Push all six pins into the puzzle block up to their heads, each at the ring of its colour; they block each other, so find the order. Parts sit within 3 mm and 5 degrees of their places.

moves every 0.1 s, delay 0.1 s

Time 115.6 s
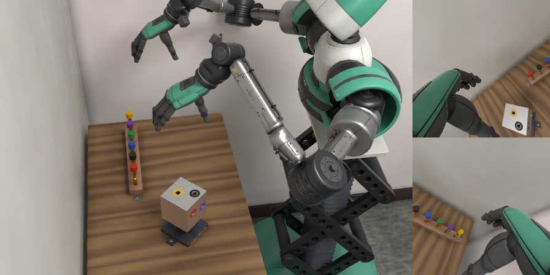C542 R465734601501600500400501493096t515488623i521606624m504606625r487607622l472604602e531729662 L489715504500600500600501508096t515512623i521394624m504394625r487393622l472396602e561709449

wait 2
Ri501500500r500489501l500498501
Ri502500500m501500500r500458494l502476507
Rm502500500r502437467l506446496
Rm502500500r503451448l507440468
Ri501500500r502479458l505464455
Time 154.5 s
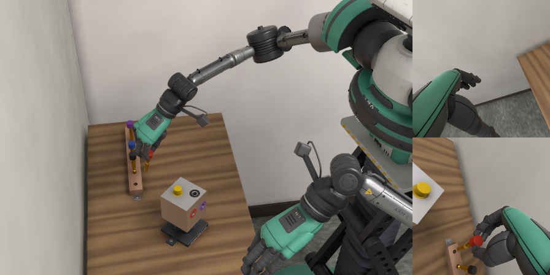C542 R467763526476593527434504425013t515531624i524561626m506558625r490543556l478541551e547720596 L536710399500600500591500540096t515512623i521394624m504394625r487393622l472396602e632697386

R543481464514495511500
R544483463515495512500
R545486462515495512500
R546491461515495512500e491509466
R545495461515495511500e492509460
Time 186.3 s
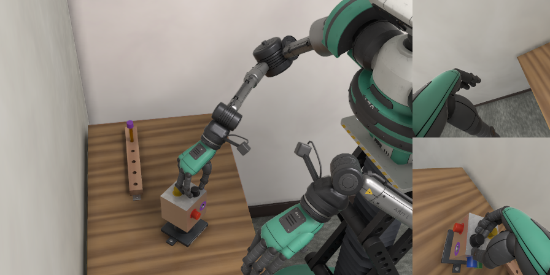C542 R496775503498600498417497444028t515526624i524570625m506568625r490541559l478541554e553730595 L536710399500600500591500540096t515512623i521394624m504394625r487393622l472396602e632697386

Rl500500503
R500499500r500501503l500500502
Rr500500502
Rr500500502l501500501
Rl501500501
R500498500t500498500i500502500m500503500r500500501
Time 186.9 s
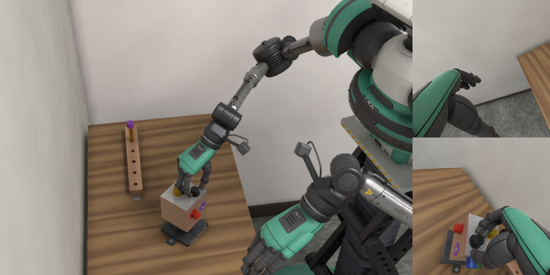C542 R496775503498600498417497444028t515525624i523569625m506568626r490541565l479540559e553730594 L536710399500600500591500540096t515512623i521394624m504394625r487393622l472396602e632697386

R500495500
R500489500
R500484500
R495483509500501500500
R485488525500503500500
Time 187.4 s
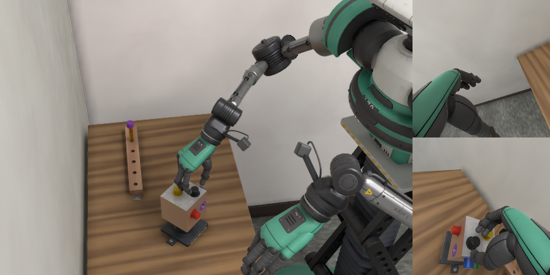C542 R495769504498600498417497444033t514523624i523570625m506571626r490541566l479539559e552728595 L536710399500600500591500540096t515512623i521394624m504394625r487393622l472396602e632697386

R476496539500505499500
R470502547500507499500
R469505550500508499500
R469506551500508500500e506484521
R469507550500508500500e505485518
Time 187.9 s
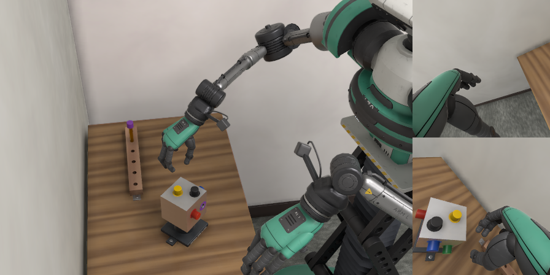C542 R483769524499600498412498453033t514523624i523570625m506571626r490541566l479539559e554723604 L536710400500600500591500540096t515512623i521394624m504394625r487393622l472396602e632697386

R469509549500508500500e504488513
R469510549500508499500e503491509
R469509550501509500500
R469509550501509500500
R469510550501508500500
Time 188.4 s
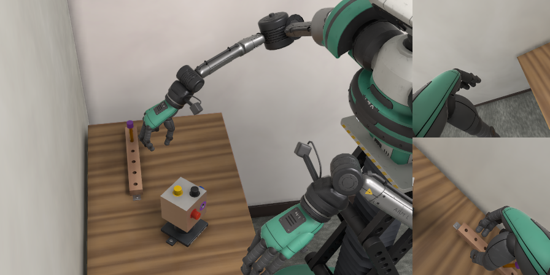C542 R466774552499600499405499467033t514523624i523570625m506571626r490541566l479539559e556716611 L536710399500600500591500540096t515512623i521394624m504394625r487393622l472396602e632697386

R468509550500508500500
R469509549500508500500
R469509549501509500500
R469509549501509500500
R470509547501507500500
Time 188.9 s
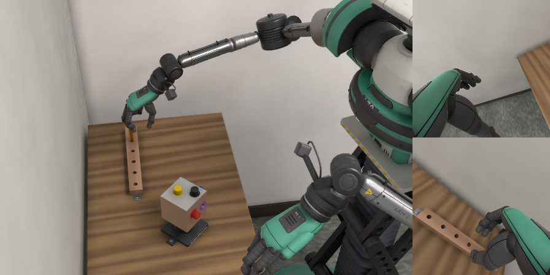C542 R450779577500600499402500481033t514523624i523570625m506571626r490541566l479539559e553717607 L536710399500600500591500540096t515512623i521394624m504394625r487393622l472396602e632697386

R471508544500506500500
R478506533
R489503516
hold
hold
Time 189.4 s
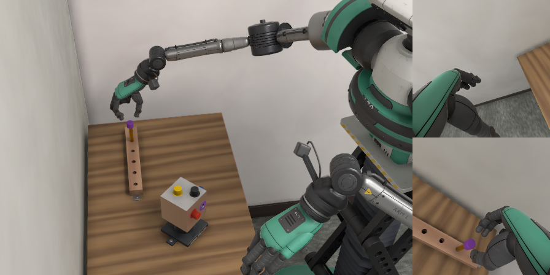C542 R441782591500600499401500487033t514523624i523570625m506571626r490541566l479539559e547717600 L535710399500600500591500540096t515512623i521394624m504394625r487393622l472396602e632697386

hold
R500503500
R500508500
R500512500
R500513500t501503500i500498500m500497500
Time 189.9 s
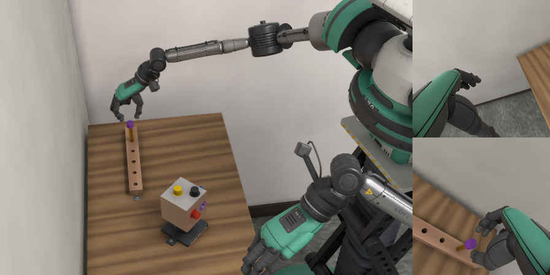C542 R442784591500600499401500487033t514523624i523570625m506571626r490541566l479539559e547718599 L536710399500600500591500540096t515512623i521394624m504394625r487393622l472396602e632697386

R500512499t501506500i500496500m500494500
R500511499
R500508500t500505500i500496500m500494500
R500505500t500504500i500496500m500494500
Rt500504500i500496500m500494500
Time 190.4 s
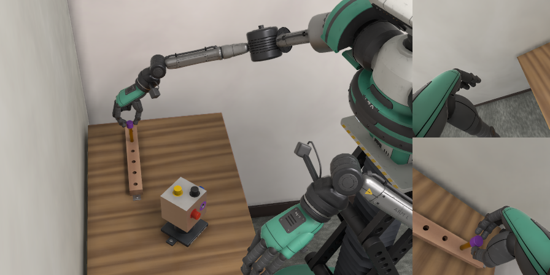C542 R442789591500600499401500487018t515530624i523565625m506562626r490541566l479539559e546719596 L536710399500600500591500540096t515512623i521394624m504394625r487393622l472396602e632697386

Rt500504500i500496500m500494499
Rt500499500i500498500m500500499
Rt500508498i500498499m500496498
Rt501516495i499495498m500493497r500500497l500500497
Rt502522492i499492497m500490496
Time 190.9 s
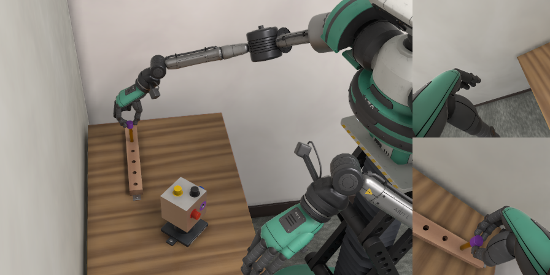C542 R442789591500600499401500487015t515532624i524563625m506560625r490541565l479539559e546719596 L536710399500600500591500540096t515512623i521394624m504394625r487393622l472396602e632697386

R500500500t502520493r500500497
Ri499491497r500500497l501501498
Rm499489495l501501498
R500498500r500500497l501501498
R500495500l500500498
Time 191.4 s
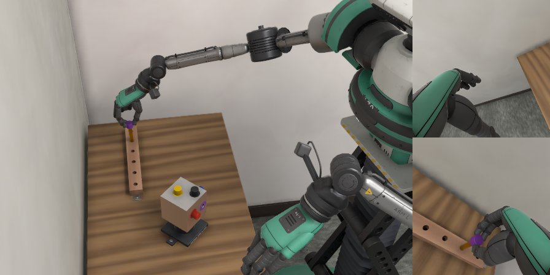C542 R442790591500600499401500487013t516533624i524562625m507560625r490541561l479540555e546719596 L536710399500600500591500540096t515512623i521394624m504394625r487393622l472396602e632697386

R500490500r500501497l500500498
R501484500
R501480500i498491497r500501498l500501498
R501477500
R504478497502499501500
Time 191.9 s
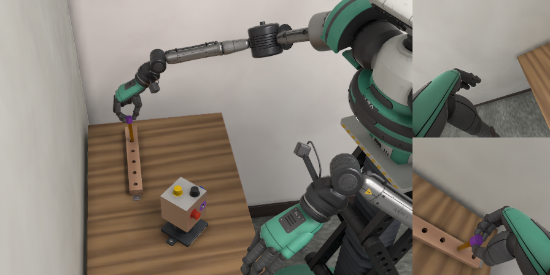C542 R442782591500600499401500487013t516533624i524563625m507559625r490542557l478541552e548717600 L536710399500600500591500540096t515512623i521394624m504394625r487393622l472396602e632697386

R510482493505498501500m499490496r499501499e510491520
R519487486509495502500
R526491481512492504500
R532494476515490505500
R537496473516490505500
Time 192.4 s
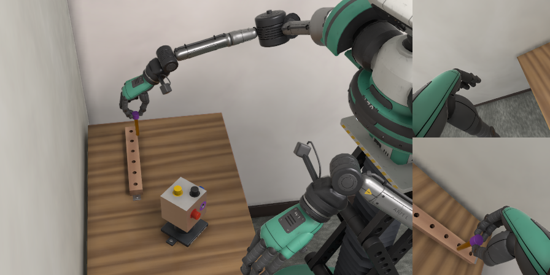C542 R451775584493598516403497477013t516533624i524563625m506559625r490542556l478541551e555713612 L536710400500600500591500540096t515512623i521394624m504394625r487393622l472396602e632697386

R540498470516490505500
R542501468515490505500
R544503466515490505500
R545503464516490505500
R546504463516490505500
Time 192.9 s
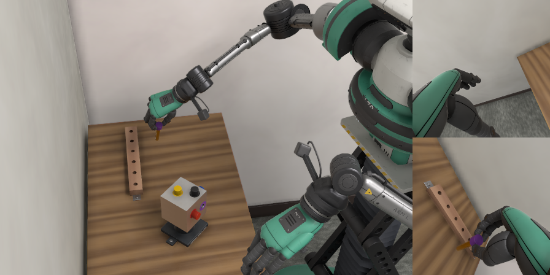C542 R472776568480589540409497459013t516533624i524563625m506558625r490542556l478541551e561711618 L536710399500600500591500540096t515512623i521394624m504394625r487393622l472396602e632697386

R546505462516490505500
R546506462516490505500
R546506462516490505500
R546507461516490505500
R545507460516490505500e498529476
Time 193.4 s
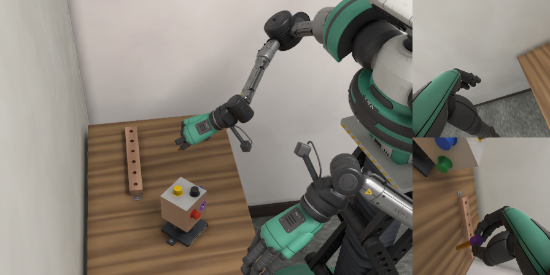C542 R494778550463573558417503444013t516533624i524563625m506558625r490542556l478541551e562722612 L536710399500600500591500540096t515512623i521394624m504394625r487393622l472396602e632697386

R543507459516490505500e497530471
R541506458516490505500
R540508456516491505500
R537509454517491506500
R533509452517490506500
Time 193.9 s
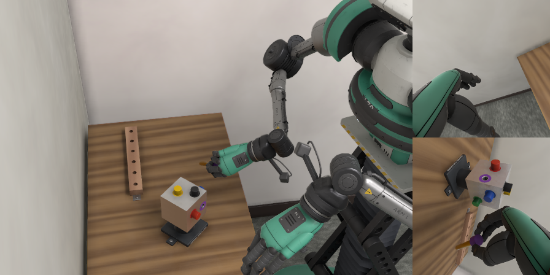C542 R514782528447550568427514433013t516533624i524563625m506558625r490542556l478541551e562738594 L536710399500600500591500540096t515512623i521394624m504394625r487393622l472396602e632697386

R528510451516490505500
R524511450516490505500e500518448
R520511449516490505500e500513447
R516510451516490505500e502509449
R513510453515490505500t500519493i498490497m500492496r500501500
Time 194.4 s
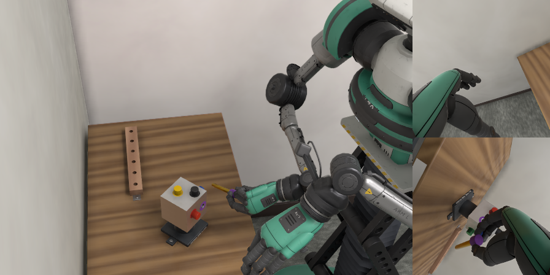C542 R525786503432525569437528427013t516533624i524563625m506558625r490542556l478541551e563747568 L536710399500600500591500540096t515512623i521394624m504394625r487393622l472396602e632697386

R509510457515489505500
R505509462515489505500
R501508470514491505500
R497506477511493504500
R495504485507495502500
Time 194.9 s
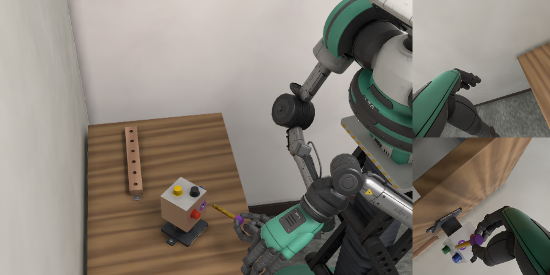C542 R527790485420502560446542427013t516533624i524563625m506559625r490543556l478541551e566748550 L536710399500600500591500540096t515512623i521394624m504394625r487393622l472396602e632697386

R497502493
hold
hold
hold
hold
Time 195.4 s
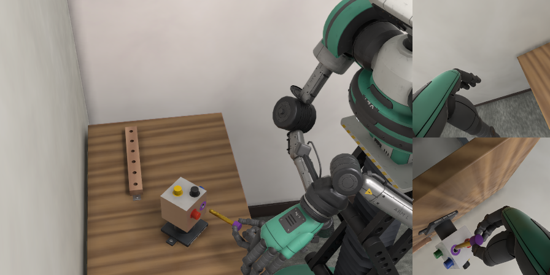C542 R526790483419500558447543427013t516533624i524563625m506559625r490543556l478541551e566747548 L536710399500600500591500540096t515512623i521394624m504394625r487393622l472396602e632697386

R499499502501499501500
R497499503502498502500
R495499505502497502500
R494499506501497502500t499518494
R493499507501498502500
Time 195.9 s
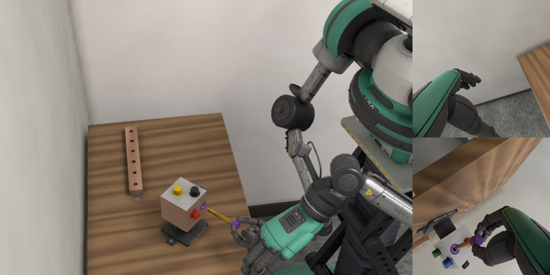C542 R524790484417497555449544426013t516533624i524563625m506559625r490543556l478541551e564747551 L536710399500600500591500540096t515512623i521394624m504394625r487393622l472396602e632697386

R492499506
R492500506501499501500
R492500506
R491500507
R488499509
